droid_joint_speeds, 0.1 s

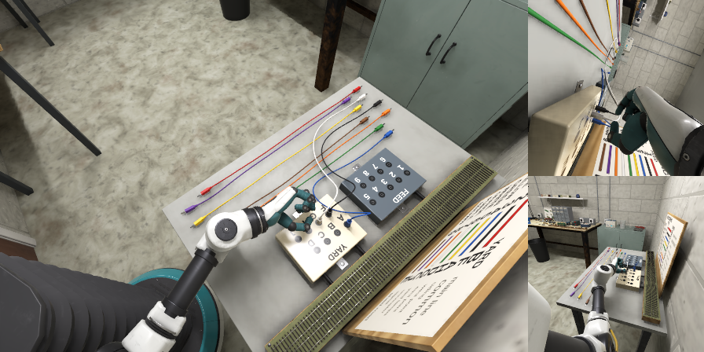R joints 8 14 80 -57 -38 2, 529 -453 86, 21 -91 -35, 98 20 7, 5, tips 17 32 107, 18 62 108, 6 43 74, -10 40 66, -22 39 57. Torso joints 428. Base. Camera 292 -471 694, 40 25 -88, 45 -89 -5

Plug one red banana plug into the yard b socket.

[-0.01, -0.14, 0.87, 1.67, -0.76, -1.52, 0.94, 0.000, 0.000, 0.000, 0.000, 0.000, 0.000, 0.000, 0.000, 0.000, 0.000, 0.000, 0.000, 0.000, 0.000, 0.000, 0.000, 0.000, 0.000, 0.00]
